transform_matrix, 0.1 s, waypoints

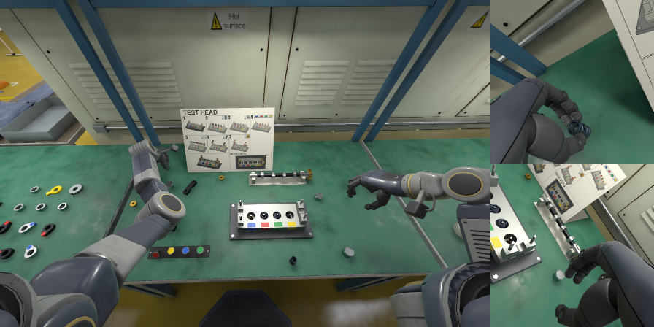R 383 -357 223, 0 1 -100, 85 52 0, 37, tips 16 21 124, 23 73 125, 6 73 125, -10 40 66, -21 39 59. L 688 371 44, 0 0 -100, -96 -26 0, 15, tips 16 -31 124, 23 -62 125, 6 -62 125, -10 -41 58, -21 -40 52. Base. Camera 112 -2 710, 66 -1 -75, -2 -100 0
right matrix: -0.524 0.852 0.000 0.383 0.852 0.524 0.008 -0.357 0.007 0.004 -1.000 0.223; gripper: 0.037; thumb: 0.016 0.021 0.124; index: 0.023 0.073 0.125; middle: 0.006 0.073 0.125; ring: -0.010 0.040 0.066; little: -0.021 0.039 0.059
left matrix: 0.264 -0.965 0.000 0.688 -0.965 -0.264 0.000 0.371 0.000 0.000 -1.000 0.044; gripper: 0.015; thumb: 0.016 -0.031 0.124; index: 0.023 -0.062 0.125; middle: 0.006 -0.062 0.125; ring: -0.010 -0.041 0.058; little: -0.021 -0.040 0.052
base: 0.000 0.000 0.000

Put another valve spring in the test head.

right matrix: -0.519 0.854 -0.001 0.382 0.854 0.519 0.004 -0.369 0.004 0.001 -1.000 0.221; index: 0.023 0.072 0.125; little: -0.021 0.039 0.060
left matrix: 0.258 -0.966 0.006 0.672 -0.966 -0.258 -0.004 0.336 0.006 -0.005 -1.000 0.063; gripper: 0.000; thumb: 0.015 -0.037 0.123; index: 0.023 -0.059 0.125; middle: 0.006 -0.058 0.123; ring: -0.010 -0.042 0.057; little: -0.021 -0.041 0.052
base: 0.001 0.000 0.001
